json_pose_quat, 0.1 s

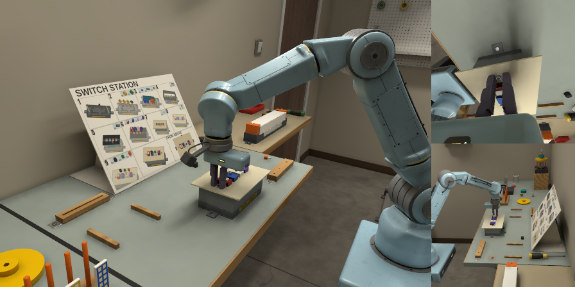R 488 301 81, -1 -1 -100, 100 2 -1, 12. Camera 125 903 437, 49 -80 -34, -84 -54 5
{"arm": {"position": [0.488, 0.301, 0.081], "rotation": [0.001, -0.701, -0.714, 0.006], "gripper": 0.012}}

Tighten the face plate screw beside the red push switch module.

{"arm": {"position": [0.483, 0.309, 0.081], "rotation": [-0.001, -0.701, -0.713, 0.005], "gripper": 0.010}}
